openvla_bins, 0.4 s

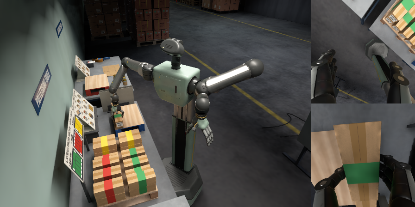R -381 138 1983, 3 84 55, -96 19 -23, 67, tips 0 -45 145, 23 39 147, 0 39 147, -23 39 147. L 255 195 1168, 3 83 55, -78 -32 53, 126, tips 0 76 145, 23 -74 147, 0 -74 147, -23 -74 147. Base. Camera 1364, -3 -84 -55

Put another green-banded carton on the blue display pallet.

127 138 140 128 128 127 104 128 128 128 128 128 128 128 128 128 128 128 128 128 128 128 128 128 128 255 128 128 128 128 128 128 128 128 128 128 128 128 128 128 128
